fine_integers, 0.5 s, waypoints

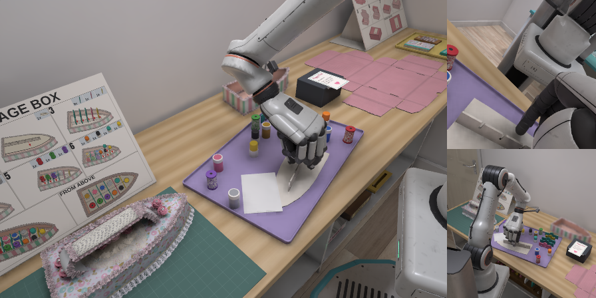R 420 -72 39, -9 1 -100, -99 14 9, 14, tips 21 42 177, 22 92 178, 9 61 106, -14 57 94, -30 56 84. Base. Camera 327 534 570, 36 -68 -64, -90 -42 -5
41955,-7187,3920,20141,-23276,-1064,1362,2127,4175,17653,2190,9186,17819,891,6149,10552,-1401,5691,9371,-3050,5573,8429,0,0,0

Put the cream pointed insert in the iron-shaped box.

41966,-7200,3904,20166,-23294,-1045,239,2142,4919,17654,2259,8189,17829,880,6156,10571,-1404,5697,9369,-3018,5574,8433,2,2,0
